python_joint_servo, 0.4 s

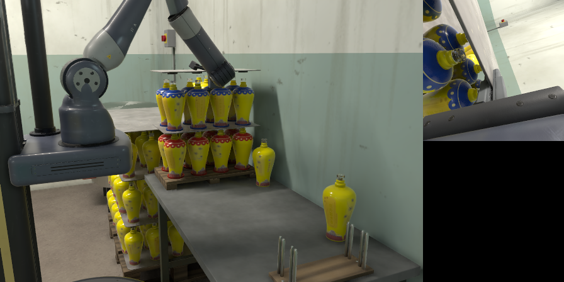R joints -5 44 97 103 79 -52, 527 254 440, 21 98 -1, 0 1 100, 3. Torso joints 472. Base. Camera 25 -1059 504, 35 91 -23, 93 -36 -1
arm.servo_j([-0.083, 0.766, 1.688, 1.795, 1.380, -0.904])
arm.gripper.move(0.003)
torso.move(0.472)
base.move(0.000, 0.000, 0.000)

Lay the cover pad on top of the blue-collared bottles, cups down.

arm.servo_j([-0.089, 0.794, 1.687, 1.806, 1.383, -0.931])
arm.gripper.move(0.000)
